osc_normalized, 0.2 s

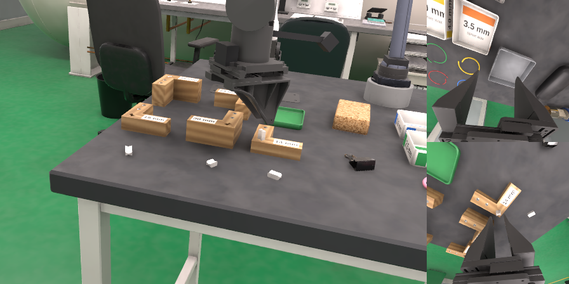R 369 -274 61, 0 0 -100, 78 63 0, 24. L 395 294 109, 2 -1 -100, -5 100 -1, 75. Camera 1014 -281 287, -91 -10 -40, -14 99 8

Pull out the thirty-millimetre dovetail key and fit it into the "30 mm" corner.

[0.002, 0.001, -0.001, 0.000, 0.000, 0.007, 0.37, 0.000, 0.000, 0.000, 0.000, 0.000, 0.000, -1.00]
